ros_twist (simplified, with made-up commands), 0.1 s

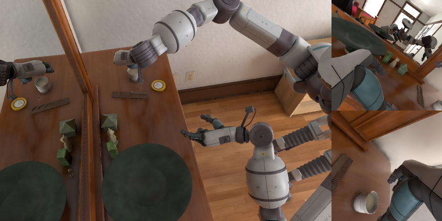R 898 -406 110, -26 -52 -81, 89 -46 0, 79, tips 21 -5 154, 25 122 155, 7 68 129. L 688 -26 110, 45 -79 -42, -87 -50 0, 59, tips 21 -4 153, 21 -112 155, 9 -54 92. Camera 900 469 983, -11 -55 -83, -98 19 0

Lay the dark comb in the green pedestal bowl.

right_twist: {linear: {x: 0.000, y: 0.000, z: 0.000}, angular: {x: 0.00, y: 0.00, z: 0.00}}
right_gripper: {position: 0.085}
right_thumb: {thumb_x: 0.000, thumb_y: 0.000, thumb_z: 0.000}
right_index: {index_x: 0.000, index_y: 0.000, index_z: 0.000}
right_middle: {middle_x: 0.000, middle_y: 0.000, middle_z: 0.000}
left_twist: {linear: {x: 0.000, y: 0.000, z: 0.000}, angular: {x: 0.00, y: 0.00, z: 0.00}}
left_gripper: {position: 0.059}
left_thumb: {thumb_x: 0.000, thumb_y: 0.000, thumb_z: 0.000}
left_index: {index_x: 0.000, index_y: 0.000, index_z: 0.000}
left_middle: {middle_x: 0.000, middle_y: 0.000, middle_z: 0.000}
